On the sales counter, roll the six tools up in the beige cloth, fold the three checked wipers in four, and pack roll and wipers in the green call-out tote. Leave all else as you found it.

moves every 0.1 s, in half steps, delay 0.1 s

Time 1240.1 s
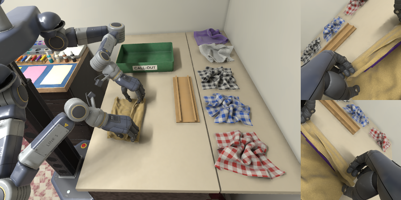C544 R466655360509600501598491517028t515525624i521569625m504568625r488567621l472569610e389633297 L470655409509600498404509525028t515475624i521432625m504432625r488433622l472430609e446609496

Ri500499500
hold
hold
hold
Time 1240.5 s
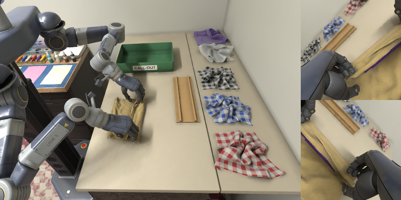C544 R466655360509600501598491517027t515526624i521567626m504568625r487567622l473570610e389633297 L470655409509600498404509525027t515474624i521432625m504432625r488433622l472430609e446609496

hold
hold
hold
hold
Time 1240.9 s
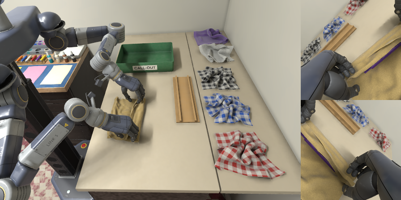C544 R466655360509600501598491517027t515526624i521567625m504568625r487567622l473570610e389633297 L470655409509600498404509525027t515474624i521432625m504432625r488433622l472430609e446609496

hold
hold
hold
hold
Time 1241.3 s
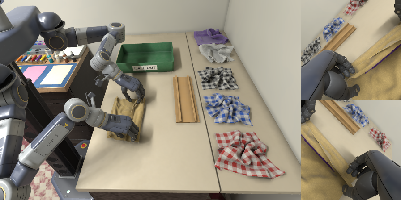C544 R466655360509600501598491517027t515526624i521567625m504568625r487567622l473570610e389633297 L470655409509600498404509525027t515474624i521432625m504432625r488433622l472430609e446609496

hold
R498498500 L498496504
R498494498500500502500 L498494506500500502500
R498490496 L498490508
R496488496500500502500 L500486510500500504500
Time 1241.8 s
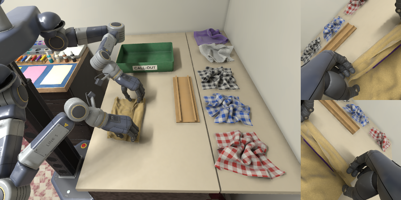C544 R466654359508600501598492517027t515526624i521567625m504568625r487567622l473570610e389633297 L470654410508600498404508525027t515474624i521432625m504432625r488433622l472430609e446608497

R494486494500500504500e504482492 L498482512
R492482494500500506500 L493480514502500504500
R488478496500498506500 L485478515502502506500
R484476499500496504500 L481476515502504506500
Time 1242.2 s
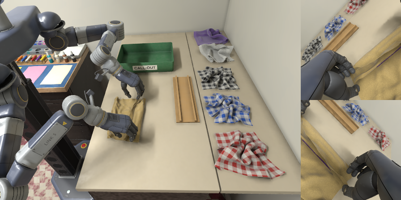C544 R464651358505600501598495517027t515526624i521567625m504568625r487567622l473570610e390629295 L469650412505600498403505525027t515474624i521432625m504432625r488433622l472430609e445607499

R476476503498496506500 L475476515502504506500
R472478507498496506500 L467478515502504506500
R468484511 L463484513e498488510
R463490513500498504500e498490496 L460492510500502502500e498490506
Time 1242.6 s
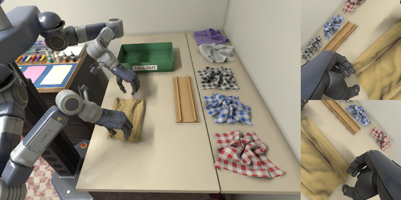C544 R459646358501600500598499520027t515526624i521567625m504567625r487567622l473570610e391625294 L463645415500600499404501528027t515474624i521432625m504432625r488433622l472430609e444605501

R461494513 L458496508
R461500515500498502500 L456500504500502502500
R465502515 L460504504
R472502511 L466502503
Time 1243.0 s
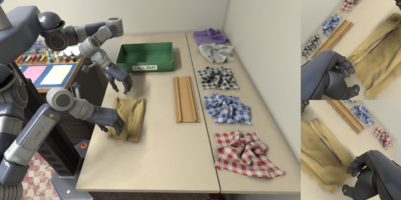C544 R451645361500600500598500521027t515526624i521567625m504567625r487567622l473570610e389625293 L454645417499600499404499529027t515474624i521432625m504432625r488433622l472430609e444604502

R480502507 L476502503
R486500505500498500500 L484502503
L492500502
hold
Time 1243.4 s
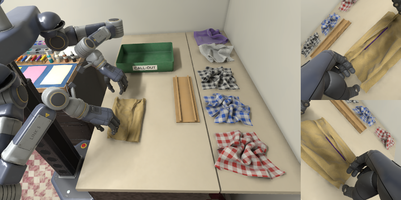C544 R447646362500600500598500522027t515526624i521567625m504567625r487567622l473570610e387626293 L450646417499600500404499529027t515474624i521432625m504432625r488433622l472430609e444604501

hold
L498498502500502500500
hold
L498500502500500500500
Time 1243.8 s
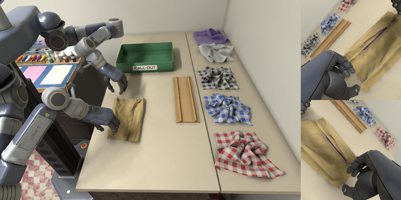C544 R447646363499600500598500522027t515526624i521567625m504567625r487567622l473570610e387626293 L450646417499600500405499530027t515474624i521432625m504432625r488433622l472430609e444604501

R498500502
R498502504 L496504500500498500500
R500506506500502500500 L494508498
R502512506500504500500 L494512496500496500500e505498486
R502518508498506500500 L492518494500494500500
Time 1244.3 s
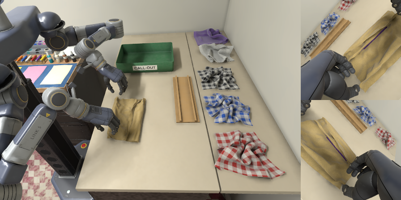C544 R447647363499600500598501521027t515526624i521567625m504567625r487567622l473570610e388626293 L449647417499600500404499529027t515474624i521432625m504432625r488433622l472430609e444605501

R502522508498506500500 L492522494
R502524508500506500500 L492526496502496500500
R500524506 L494524498
R498520504e492506500 L496522500500498500500
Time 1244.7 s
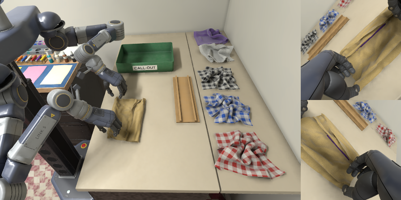C544 R448652365499600500599501517027t515526624i521567625m504567625r487567622l473570610e389630295 L448652415499600501403499525027t515474624i521432625m504432625r488433622l472430609e446607497

R498518502 L498518502
R498514500 L498514502
R498510500 L498510502
R498506500 L500506502
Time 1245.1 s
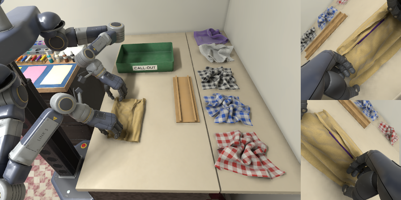C544 R448656365499600500599501517027t515526624i521567625m504567625r487567622l473570610e387631295 L448656415499600500403499525027t515474624i521432625m504432625r488433622l472430609e445609497

L500502500
hold
hold
hold
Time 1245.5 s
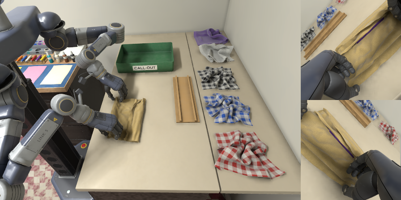C544 R448657365499600500599501517027t515526624i521567625m504567625r487567622l473570610e386631295 L448657415499600500403499525027t515474624i521432625m504432625r488433622l472430609e445609497

hold
R498500502 L498500502
R498502502 L498502502
R498504502 L498504502
R498504500 L498504502
L498504502
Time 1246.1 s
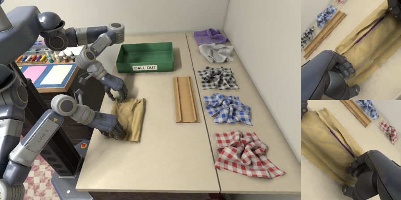C544 R448658365499600500599501517027t515526624i521567625m504567625r487567622l473570610e386631295 L448658415499600500403499525027t515474624i521432625m504433625r488433622l472430609e445610497

R498502502
L498502502500500500500
Lt500496499i500502500m500501500r500505500l500505500
Rt500501500i500499500m500499500r500498500l500498500 Lt501489498i500505499m500502500
Rt500505500i500495500m500496500r500495500l500495500 Lt502479493i500510497m500505498
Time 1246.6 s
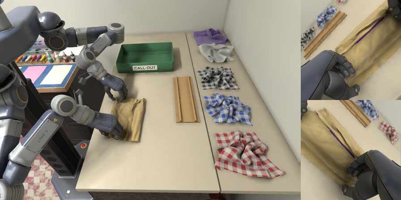C544 R448658365499600500599501517026t515526624i521567625m504567625r487567622l473570610e386631295 L448658415499600500403499525026t515474624i521433625m504433625r488433622l472431609e445610497

R498502500r500495500 L496504500t503469487i499516494m501509497
Rt500505500i500495500m500496500r500495500l500494500 Lt503471486i499516494m501509497r500502500l500502500
R498504500t500504500i500495500m500496500r500495500l500494500 Lt502481491m500507498l500503500
Rt500504500i500495500m500496500r500495500l500494500 L498502502i500514495m500505499r500503500
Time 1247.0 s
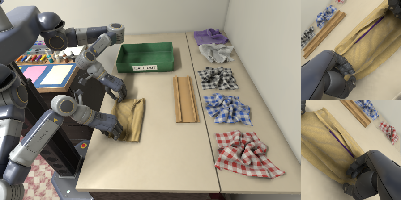C544 R448658365500600500599500517017t515531624i521562625m504563625r487562622l472564610e386632295 L448658415499600500403499525000t516454618i520440623m505442622r488438622l472436609e445610497

Rt500504500i500495500m500496500r500494500l500494500 Lt503481490i500516495m500505499r500503500l500503500
Rt500504500i500495500m500496500r500494500l500494500 Lt503481490i499517495m500505499r500504500l501504500
Rt500504500i500495500m500496500r500494500l500494500 Lt502480489m500505498
Rt500505500i500495500m500496500r500494500l500494500 Li499518493m500506498r500503500l500503500
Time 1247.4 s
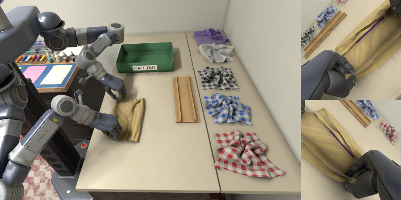C544 R448658365500600500599500517007t515535624i521556625m504558625r487555622l472556610e386632295 L448658415499600500403499525000t517453619i521441624m504444622r488442622l472440609e445610497

Rt500505500i500495500m500496500r500494500l501494500 Lt503478488i500519493r500503500l500503500
Rt500505500i500495500m500496501r500495500 L500504502m501506498
Rt500507500i500494499m500495500 Lt503477487
R498504500t500505500m500495500 L498502500t503476487i499520492m501506498r500501500l500501500
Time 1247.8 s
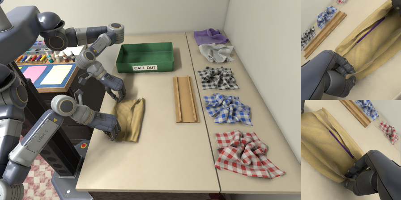C544 R448657365500600500599500517001t515537625i521552626m504554626r487548622l473550610e386631295 L448658416499600500403500525000t517454620i521441625m504446623r488445622l472443609e445610498

Rt500503499i500496499m500494500 Lm500506498r500501500l500501500
R496504500t500507498i500495499m500497499 L498504500r500502500
R496504500t502523491i499487495m500495497 Lt501475486i494520492m500505498l500502500
R496502500t504538482i497480491m501492494 Li493520492m500505498r500502500
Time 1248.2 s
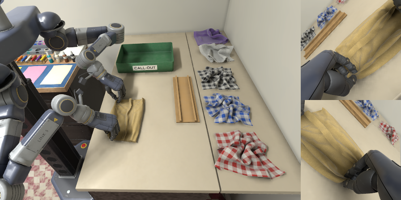C544 R448657365499600500599501517000t515537626i522552626m504551626r487547622l473549610e386631295 L448658416499600500403499525000t518452620i527442625m504448622r488447622l472444609e445610498

Rt505544476i496476488m501489493 L498504500l500502500
Li500523490
R500502502 Lt504476486
L498504502m501505498
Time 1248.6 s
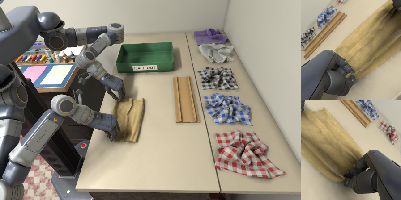C544 R448658365499600500599501517000t515539625i522551626m505552626r487547622l473549610e386631295 L448658415499600500403500525000t516452620i518440626m503449622r488448622l472447609e445610497

hold
hold
Li502524490r500501500
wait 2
Lm500504498l500501500
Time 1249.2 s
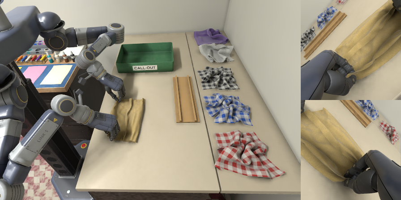C544 R448658365499600500599501517000t515539625i522551626m505552626r487547622l473549610e386631295 L448658415500600500403500525000t519452620i522440626m504450622r488449622l472447609e445610497

Lt501475486
L498504500i496524490
Lm501502499
Lt500475485i496525489m501502499r500501500l500501500
hold
Li496526489
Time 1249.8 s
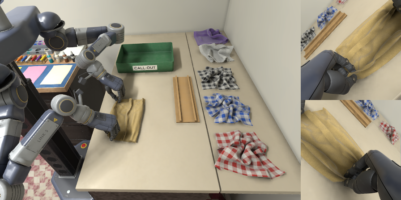C544 R448658365499600500599501517000t515539625i522551626m505552626r487547622l473549610e386631295 L448657415499600500403500525000t519451621i522439626m505453621r488450622l472448609e445610497

Lt501475485
hold
R500500500 L500502504
R500496500 L500498504m500503499
R502492500 L500492502r500501500
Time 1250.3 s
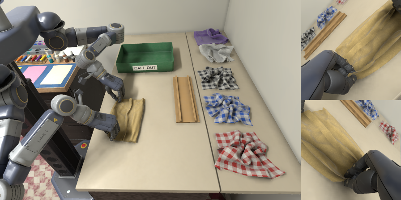C544 R448657365499600500599501517000t515539625i522551626m505552626r487547622l473549610e386631295 L448657415499600500403499525000t519451621i521439627m505453621r488450622l472448609e445610497

R502488500 L502486500t502474484
R502484500 L502480500
R502480500 L504478500
R506480500500500502500 L508478498500500502500
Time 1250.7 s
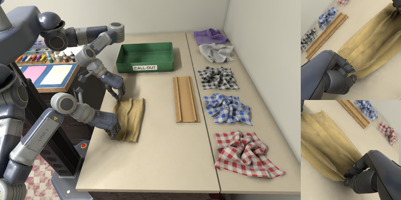C544 R449654364499600500599501517000t515539625i522551626m505553626r487547622l473549610e389630295 L449653415499600500403499525000t519451621i521439627m505453621r488451622l472448609e445608497

R510482500 L512480498
R512482498498500502500 L514480499502500502500
R512482498498500502500 L516480499502500502500
R514482499500500504500 L516480499500500502500
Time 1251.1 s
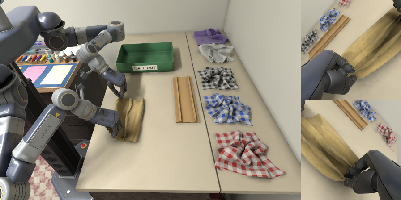C544 R452650364497600499599503517000t515539625i522551626m505553626r487547622l473549610e394627295 L453649415497600501403497525000t519451621i521439627m505453621r488451622l472448609e446606497

R514482499 L514480501500500502500e500482502
R512484500500500502500 L512482500500500502500
R508488502 L512484498500500502500
R506492500 L508490500
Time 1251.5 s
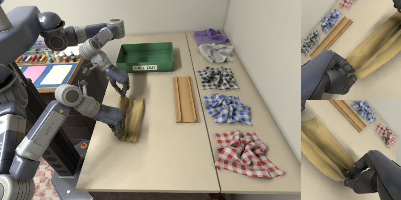C544 R455647364495600499598505517000t515540625i522551626m505553626r487547622l473549610e398624295 L456645414495600501403495525000t519451621i521439627m505453621r488451622l472448609e446603497

R502494500 L504494500
hold
hold
hold
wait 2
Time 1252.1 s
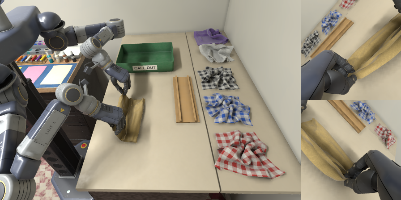C544 R456646364495600499598505517000t515540625i522551626m505553626r487547622l473549610e398623295 L457645414495600502403495525000t519451621i521439627m505453621r488451622l472448609e446603497

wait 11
R500498500500500502500 L500498502500500502500
R504496500 L504496502
R508494500498500502500 L508494500
R510494500 L512494500500500502500
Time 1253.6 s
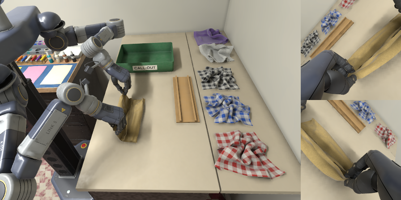C544 R457646364494600499598506517000t515540625i522551626m505553626r487547622l473549610e399623295 L458644414494600501403494525000t519451621i521439627m505453621r488451622l472448609e446603497

R512494500500500502500 L514494501
R514492501500500504500 L516492499502500504500
R516490499 L518490499
R516492499500500502500 L520490499500500502500
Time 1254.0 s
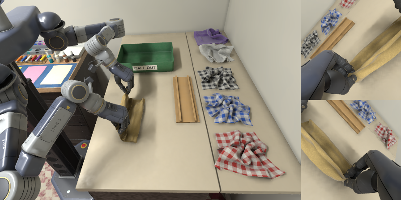C544 R460644363491600498598509517000t515540625i522551626m505553626r487547622l473549610e403621296 L462642414491600502403491525000t519451621i521439627m505453621r488451622l472448609e446602497

R516494499500500504500 L518494499500500504500
R516494499 L518496501
R516496499498502504500e516482501 L520496499500500504500
R516498501498500504500e518484505 L520498499500500504500
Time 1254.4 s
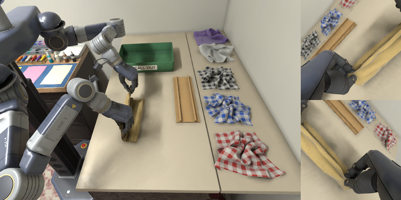C544 R464643363489599498598511516000t515540625i522552626m505553626r487547622l473549610e405620297 L466642413489599503404489525000t519451621i521439627m505453621r488451622l472448609e446602497

R518500501500500504500 L520500499502500504500
R518502499500500504500 L520502499
R518502499500500504500 L518502499500500502500
R516500499 L518500499500500504500
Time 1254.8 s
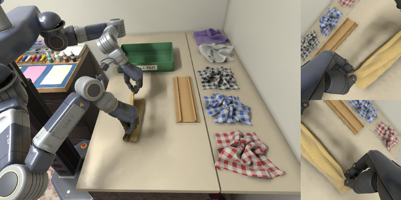C544 R469644362485599498597516516000t515540625i522552626m505553626r487547622l473549610e410617298 L471642413486599503404485525000t519451621i521439627m505453621r488451622l472448609e447602495

R514500501498500502500 L518500501
R512500500498500502500 L514500501502500502500e502494498
R508500500500500502500 L508500500e502490498
R504498500 L506500500500500502500e500498500
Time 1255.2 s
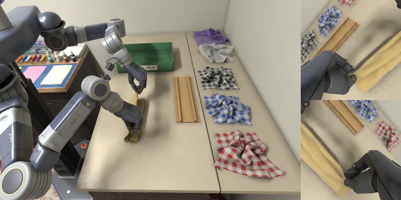C544 R472644362483599497597517516000t515540625i522552626m505553626r487547622l473549610e411616299 L475642413483599504405483524000t519451621i521439627m505453621r488451622l472448609e447602494

hold
hold
hold
hold
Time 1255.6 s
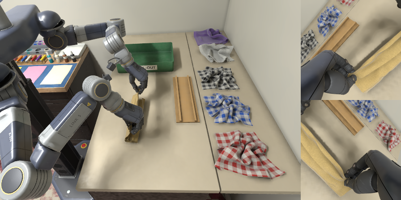C544 R472644362483598497597517516000t515540625i522552626m505553626r487547622l473549610e411616299 L475642412483598504405482525000t519451621i521439627m505453621r488451622l472448609e447602494

R500500500 L500498500
R502502500500500502500 L502500500
R504502502 L506502500500500502500
R508502502498500502500 L508504500
R512504500498500504500 L510506500502500502500
